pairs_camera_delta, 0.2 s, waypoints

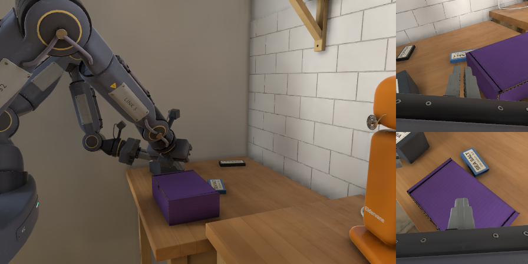R -52 99 874, 27 54 80, 94 5 -35, 0. L -148 91 1050, 96 25 8, -3 41 -91, 6. Base. Camera 403, -1 -98 -19

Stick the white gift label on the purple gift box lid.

R: position x=+46 y=-9 z=-40 rotation rx=-4.4 ry=-13.8 rz=-1.4 | L: position x=-10 y=-7 z=+39 rotation rx=+15.3 ry=-0.9 rz=+6.4 grip=+14 | base forward=-1 left=+0 turn_left=+0.0
